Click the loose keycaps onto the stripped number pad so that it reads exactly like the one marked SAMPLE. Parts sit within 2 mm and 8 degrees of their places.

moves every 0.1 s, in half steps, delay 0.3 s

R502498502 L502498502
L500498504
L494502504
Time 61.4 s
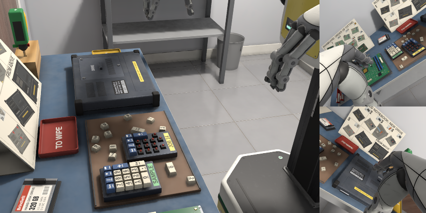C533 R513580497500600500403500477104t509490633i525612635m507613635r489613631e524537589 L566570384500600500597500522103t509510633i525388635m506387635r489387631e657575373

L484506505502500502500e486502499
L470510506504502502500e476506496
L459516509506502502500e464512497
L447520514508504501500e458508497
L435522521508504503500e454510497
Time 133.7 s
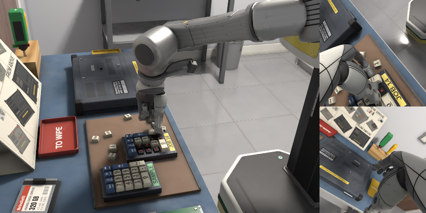C533 R503580542500600500403500477104t509490633i525612635m507613635r489613631e539542634 L504636432505590456518456412005t517463622i518432624m507451567r489454560e578547400

Lt499495499
Lt499495499
Lt499495499
Lt499495499
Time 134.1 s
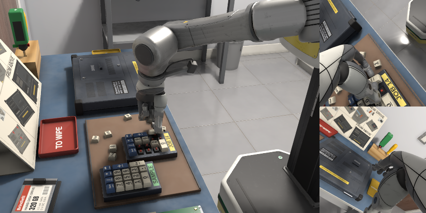C533 R503580542500600500403500477104t509490633i525612635m507613635r489613631e539542634 L504636432505590456518456412005t517463622i518432624m507451567r489454560e578547400

Lt499495498
Lt499495498
Lt499495498
Lt499495499
L504498498502500500500t499495499
L504498498510500501500t499495499
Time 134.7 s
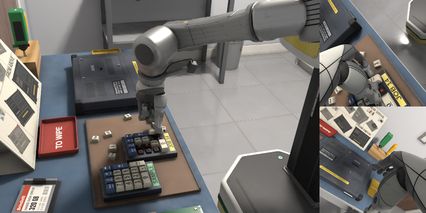C533 R503580542500600500403500477104t509490633i525612635m507613635r489613631e539542634 L504636432505590456518456412005t517463622i518432624m507451567r489454560e578547400

L504496498512502503500t499495498
L502498500508502501500t500494498
L502498502t500493498
Lt500493498
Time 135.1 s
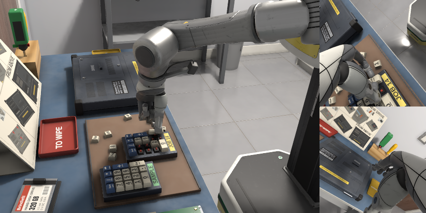C533 R503580542500600500403500477104t509490633i525612635m507613635r489613631e539542634 L504636431505592460519460410003t517463623i519436623m507451567r489454560e579548399

Lt500493498
Lt500493498
L502498500t500493498
Lt500493497i500506498
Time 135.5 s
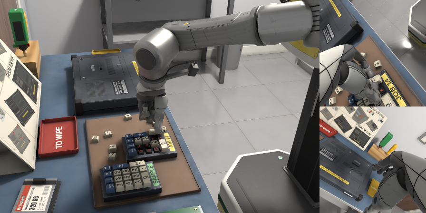C533 R503580542500600500403500477104t509490633i525612635m507613635r489613631e539542634 L504636432504592462518462409003t517463623i519436623m507451567r489454560e580548398

Lt500493497
L502496502t500493497
L502492502t500493498
L502488502506498502500t500493498
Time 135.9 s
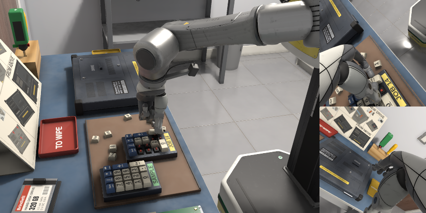C533 R503580542500600500403500477104t509490633i525612635m507613635r489613631e539542634 L504636431504592462518462409003t517463623i519435623m507451567r489454560e580548398

L502484498518496503500t500493498
L503484492528494504500t500493497
L501488488532492506500t500493497
L501494488534492506500t500493497i501505498e522530476
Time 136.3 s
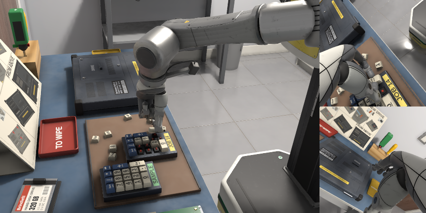C533 R503580542500600500403500477104t509490633i525612635m507613635r489613631e539542634 L504634432504594465519465408003t517463623i519436623m507451567r489454560e580548397

L499498490532494506500t500493498e521530481
L499498490528494506500t500493498e513528485
L502500494522494504500t500493498e507524489
L502500496514496503500t500493497
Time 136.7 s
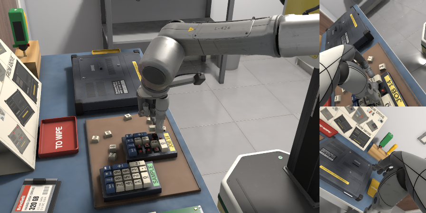C533 R503580542500600500403500477104t509490633i525612635m507613635r489613631e539542634 L504633431501599489525489404003t517463623i519435623m507451567r489454560e586553391

Lt500493497
L502498502502500500500
hold
hold
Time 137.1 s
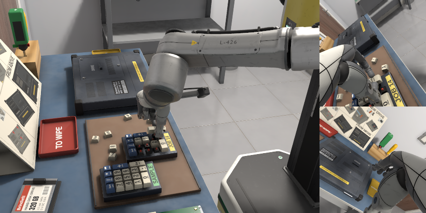C533 R503580542500600500403500477104t509490633i525612635m507613635r489613631e539542634 L503633430498600503528503404003t517463623i519435623m507451567r489454560e590557388

L502506502
L502512502500498500500
L502512502
L502510500
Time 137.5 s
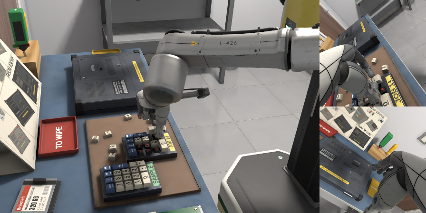C533 R503580542500600500403500477104t509490633i525612635m507613635r489613631e539542634 L503633430499600503528503404003t517463623i519435623m507451567r489454560e590557388

L502506500
hold
L502502502
hold
